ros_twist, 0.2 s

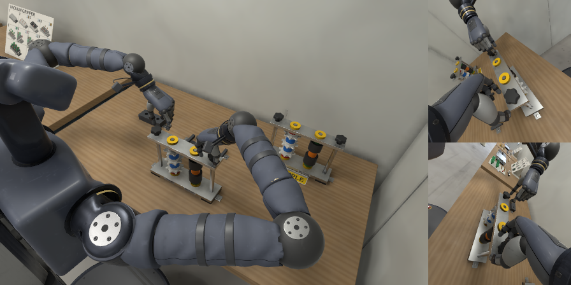R 433 -144 217, 0 0 -100, 10 99 0, 28, tips 15 16 125, 15 75 125, 6 44 74, -10 40 66, -22 39 60. L 451 88 216, 0 0 -100, -16 99 0, 28, tips 18 -16 125, 15 -75 125, 6 -43 74, -10 -40 66, -21 -39 59. Camera -29 -520 849, 58 44 -69, 64 -77 4

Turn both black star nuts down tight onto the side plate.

right_twist: {linear: {x: 0.099, y: -0.115, z: 0.002}, angular: {x: 0.00, y: 0.00, z: 0.00}}
right_gripper: {position: 0.025}
right_thumb: {thumb_x: -0.006, thumb_y: -0.004, thumb_z: 0.000}
right_index: {index_x: 0.000, index_y: 0.000, index_z: 0.000}
right_middle: {middle_x: 0.000, middle_y: 0.000, middle_z: 0.000}
right_ring: {ring_x: 0.000, ring_y: 0.000, ring_z: 0.000}
right_little: {little_x: 0.000, little_y: 0.000, little_z: 0.000}
left_twist: {linear: {x: -0.127, y: 0.085, z: 0.000}, angular: {x: 0.00, y: 0.00, z: 0.00}}
left_gripper: {position: 0.024}
left_thumb: {thumb_x: -0.016, thumb_y: 0.003, thumb_z: -0.001}
left_index: {index_x: 0.000, index_y: 0.000, index_z: 0.000}
left_middle: {middle_x: 0.000, middle_y: 0.000, middle_z: 0.000}
left_ring: {ring_x: 0.000, ring_y: 0.000, ring_z: 0.000}
left_little: {little_x: 0.000, little_y: 0.000, little_z: 0.000}
